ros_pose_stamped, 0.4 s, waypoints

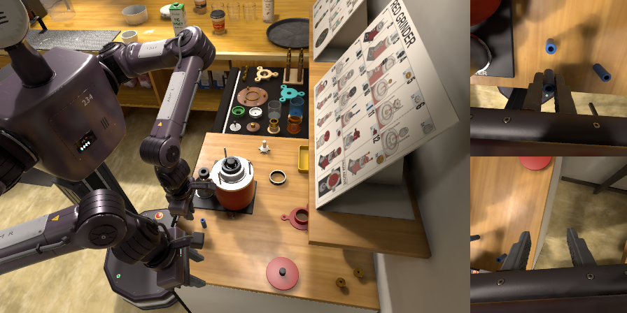R 563 -193 197, 32 20 -93, 53 -85 0, 47. L 414 -24 77, 0 0 -100, 26 -97 0, 14. Base. Camera 778 -349 856, -32 57 -76, 91 41 -7
right_pose: {position: {x: 0.5633, y: -0.1934, z: 0.1975}, orientation: {x: -0.943, y: -0.273, z: -0.184, w: 0.052}}
right_gripper: {position: 0.0467}
left_pose: {position: {x: 0.4143, y: -0.0242, z: 0.0770}, orientation: {x: -0.992, y: -0.130, z: -0.001, w: 0.000}}
left_gripper: {position: 0.0138}
base: {forward: 0.0000, left: 0.0000, turn_left: 0.000}

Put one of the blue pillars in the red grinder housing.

right_pose: {position: {x: 0.5631, y: -0.1931, z: 0.1976}, orientation: {x: -0.943, y: -0.273, z: -0.183, w: 0.052}}
left_pose: {position: {x: 0.4636, y: 0.0381, z: 0.2123}, orientation: {x: -0.992, y: -0.129, z: 0.000, w: 0.000}}
left_gripper: {position: 0.0000}
base: {forward: 0.0001, left: 0.0002, turn_left: 0.000}
